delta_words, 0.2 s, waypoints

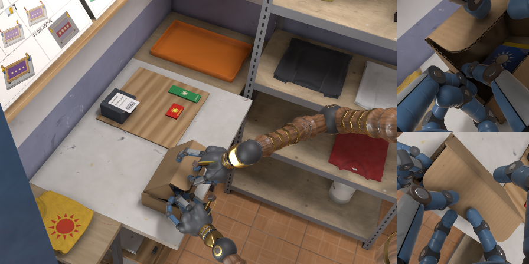R 83 1356 969, -56 79 25, 41 1 91, 24, tips 0 -22 178, 72 0 179, -1 22 178, -27 0 179. L 15 1433 912, -60 14 78, 76 -20 62, 0, tips 0 9 179, -15 0 152, 0 -8 170, 25 0 113. Base. Camera 1555, 5 76 65, 100 -7 0

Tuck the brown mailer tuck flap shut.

R right 1 up 11 near 1 tipnear 2 tipright 4 open 6t500495502i500500500m498501500r506498497 L right 1 tipaway 0t500485490i497500498m500509495r501500500 B500500500
